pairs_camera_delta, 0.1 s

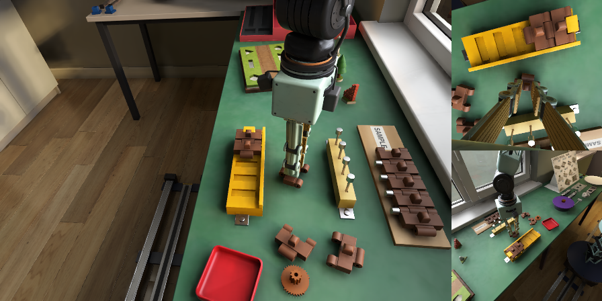R 159 28 645, 8 72 69, 48 -64 60, 23. Base. Camera 527, -8 -71 -70

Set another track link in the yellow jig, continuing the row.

position x=+0 y=+1 z=+0 rotation rx=+0.2 ry=+0.0 rz=+0.0 | base forward=+0 left=+0 turn_left=+0.0
